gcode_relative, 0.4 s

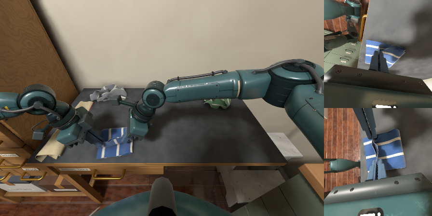R 384 130 901, -9 53 -84, 99 17 0, 3. L 369 216 903, 5 -36 -93, 99 15 0, 3. Base. Head 0 42. Camera 113 0 1290, 74 0 -67, 0 -100 0

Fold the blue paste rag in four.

T1 G91 G1 X-18.0 Y-3.2 Z-12.7 A0.2 B-0.1 C0.2 S4.8
T2 G91 G1 X-19.3 Y-3.6 Z-13.1 A0.0 B0.0 C0.0 S3.8
